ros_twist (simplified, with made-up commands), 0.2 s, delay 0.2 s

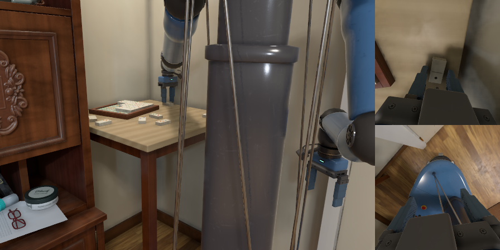R 154 -210 664, 0 0 -100, -76 -65 0, 94. L 654 508 810, 0 0 -100, 88 -47 0, 41. Base. Camera -712 -74 1078, 91 31 -26, 33 -94 2

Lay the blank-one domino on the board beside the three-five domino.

right_twist: {linear: {x: 0.000, y: 0.000, z: 0.000}, angular: {x: 0.00, y: 0.00, z: 0.00}}
right_gripper: {position: 0.094}
left_twist: {linear: {x: 0.000, y: 0.001, z: -0.004}, angular: {x: 0.00, y: 0.00, z: 0.00}}
left_gripper: {position: 0.036}
cmd_vel: {linear: {x: 0.000, y: 0.000}, angular: {z: 0.00}}
